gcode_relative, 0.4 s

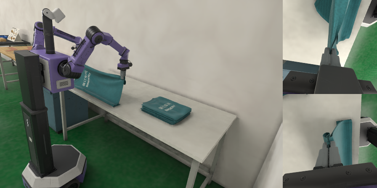R 473 -331 232, 0 0 -100, -100 -2 0, 7. L 461 278 230, 0 0 -100, -100 -2 0, 5. Base. Camera -569 -1343 696, 73 56 -38, 64 -77 9

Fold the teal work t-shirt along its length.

T1 G91 G1 X-22.1 Y0.0 Z10.1 A-0.3 B0.1 C0.0 S6.2
T2 G91 G1 X-21.5 Y-0.4 Z10.7 A0.0 B0.0 C0.0 S0.0
